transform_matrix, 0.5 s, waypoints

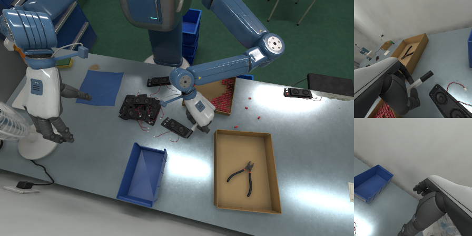R 833 -35 315, 0 0 -100, 100 0 0, 136, tips 21 -15 175, 30 148 177, 6 149 178, -18 150 173, -40 147 146. L 683 388 64, 1 2 -100, -52 -85 -2, 4, tips 24 -48 154, 26 -83 156, 9 -64 90, -14 -59 80, -31 -59 73. Camera 964 366 830, -36 -10 -93, -22 98 -2
right matrix: 0.000 1.000 -0.003 0.833 1.000 0.000 -0.002 -0.035 -0.002 -0.003 -1.000 0.315; gripper: 0.136; thumb: 0.021 -0.015 0.175; index: 0.030 0.148 0.177; middle: 0.006 0.149 0.178; ring: -0.018 0.150 0.173; little: -0.040 0.147 0.146
left matrix: 0.851 -0.525 0.013 0.683 -0.525 -0.851 0.020 0.388 0.000 -0.024 -1.000 0.064; gripper: 0.004; thumb: 0.024 -0.048 0.154; index: 0.026 -0.083 0.156; middle: 0.009 -0.064 0.090; ring: -0.014 -0.059 0.080; little: -0.031 -0.059 0.073

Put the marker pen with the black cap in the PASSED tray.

right matrix: 0.000 1.000 -0.002 0.833 1.000 0.000 -0.001 -0.035 -0.001 -0.002 -1.000 0.315
left matrix: 0.851 -0.525 0.013 0.689 -0.525 -0.851 0.020 0.401 0.001 -0.024 -1.000 0.104; gripper: 0.000; thumb: 0.025 -0.055 0.152; index: 0.027 -0.077 0.153; middle: 0.009 -0.064 0.089; ring: -0.014 -0.061 0.080; little: -0.030 -0.059 0.073
